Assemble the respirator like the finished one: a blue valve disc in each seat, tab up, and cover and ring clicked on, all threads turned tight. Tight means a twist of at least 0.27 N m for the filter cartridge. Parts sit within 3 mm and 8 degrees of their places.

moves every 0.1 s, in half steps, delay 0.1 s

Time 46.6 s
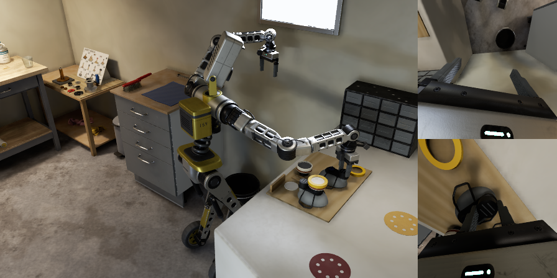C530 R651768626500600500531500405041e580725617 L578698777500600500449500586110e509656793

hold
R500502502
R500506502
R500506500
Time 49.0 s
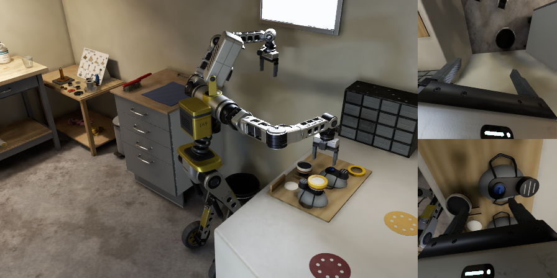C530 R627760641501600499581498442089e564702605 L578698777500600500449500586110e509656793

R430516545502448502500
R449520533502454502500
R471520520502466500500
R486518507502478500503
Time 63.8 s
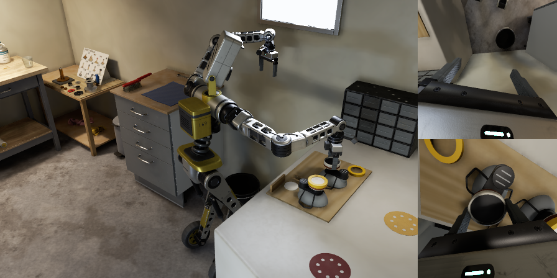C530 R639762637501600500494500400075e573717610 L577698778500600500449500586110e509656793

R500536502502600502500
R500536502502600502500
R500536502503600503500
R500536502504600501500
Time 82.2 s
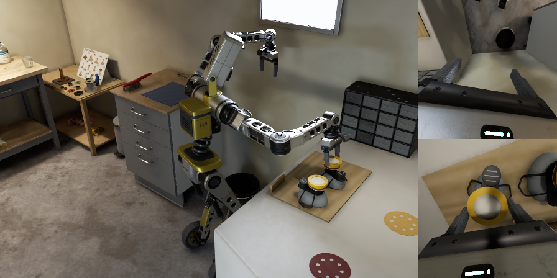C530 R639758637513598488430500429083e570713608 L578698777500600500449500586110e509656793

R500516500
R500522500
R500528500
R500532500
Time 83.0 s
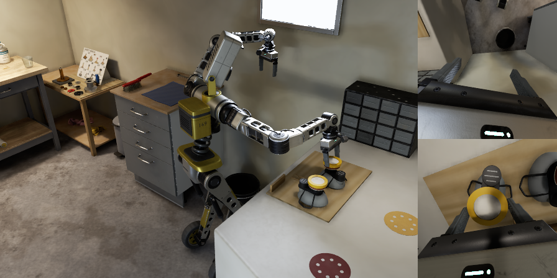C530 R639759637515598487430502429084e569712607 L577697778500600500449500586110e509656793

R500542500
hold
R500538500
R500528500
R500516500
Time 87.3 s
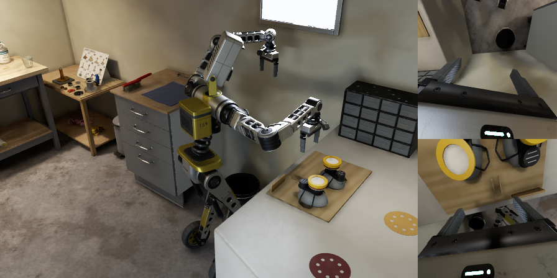C530 R612742646500600500431500428109e557703601 L578698777500600500449500586110e509656793

hold
hold
hold
hold
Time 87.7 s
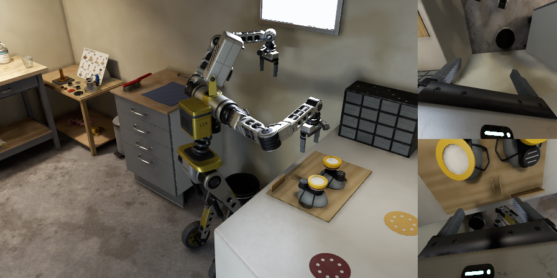C530 R612742646500600500431500428109e557703601 L578698777500600500449500586110e509656793

hold
hold
hold
hold
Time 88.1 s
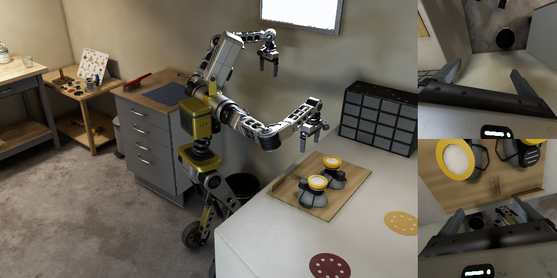C530 R612742646500600500431500428109e557703601 L578698777500600500449500586110e509656793

done
